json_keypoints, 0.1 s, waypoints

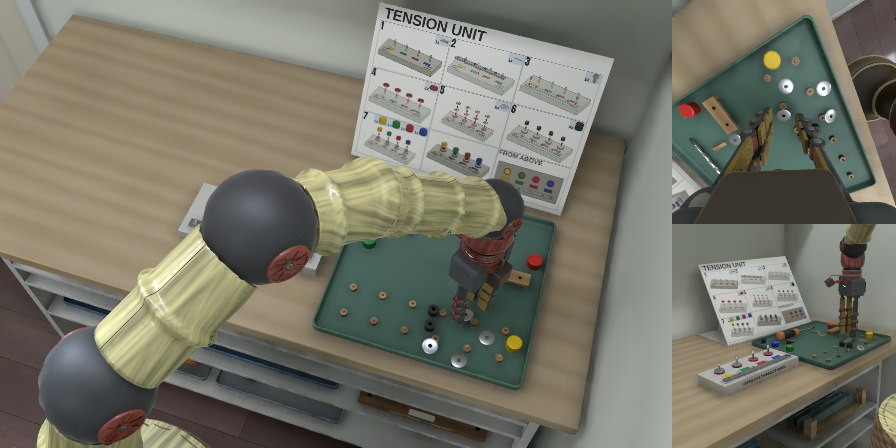R 621 -205 49, 0 0 -100, -99 16 0, 37. Camera 35 -401 1153, 44 35 -83, 60 -80 -3
{"arm": {"points": [620.7, -204.7, 168.8, 649.4, -209.2, 48.9, 593.0, -200.2, 48.7]}}

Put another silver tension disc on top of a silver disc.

{"arm": {"points": [620.6, -205.3, 165.5, 649.1, -209.2, 45.6, 592.8, -200.4, 45.4]}}
